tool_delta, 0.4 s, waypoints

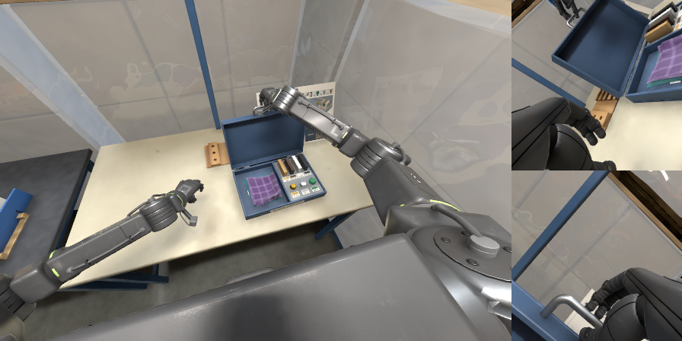R 35 421 613, -12 91 40, -27 -42 87, 18, tips 13 24 105, 20 55 105, 5 54 105, -8 34 56, -18 33 50. L -217 569 289, -8 96 25, -30 22 -93, 26, tips 13 -20 104, 20 -58 105, 5 -59 105, -8 -34 55, -18 -33 50. Base. Head -15 55. Camera 1541, 0 82 57, 100 0 0

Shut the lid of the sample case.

R499476478500501497488t500508500i500497500m500496500r500500500l500500500 L500501500500500500499t500500500i501499501m500500500r500500499l500500500 B500500500
